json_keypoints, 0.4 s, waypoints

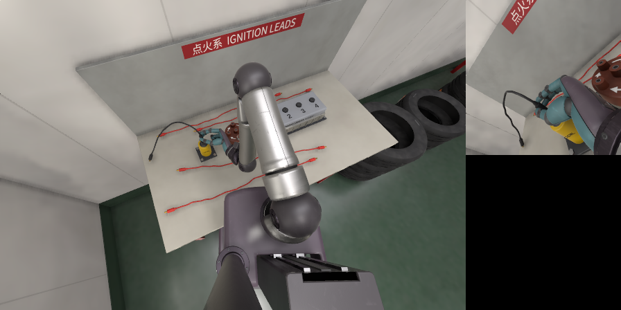R 425 281 152, 11 99 -8, 99 -12 0, 10, tips 15 31 124, 25 55 126, 6 55 125, -10 43 56, -22 42 51. Base. Camera 4 154 836, 43 -1 -90, -2 -100 0
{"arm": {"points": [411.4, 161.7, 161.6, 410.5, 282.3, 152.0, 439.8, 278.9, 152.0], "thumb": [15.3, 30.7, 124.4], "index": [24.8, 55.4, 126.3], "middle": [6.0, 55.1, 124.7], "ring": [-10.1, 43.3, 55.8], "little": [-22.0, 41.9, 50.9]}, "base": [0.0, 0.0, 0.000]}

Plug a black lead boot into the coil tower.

{"arm": {"points": [408.5, 160.2, 154.7, 412.7, 280.3, 146.7, 432.6, 278.0, 147.4], "thumb": [17.8, 62.2, 110.0], "index": [19.8, 36.9, 117.8], "middle": [5.0, 40.1, 116.2], "ring": [-10.1, 42.8, 56.8], "little": [-21.7, 42.0, 51.0]}}
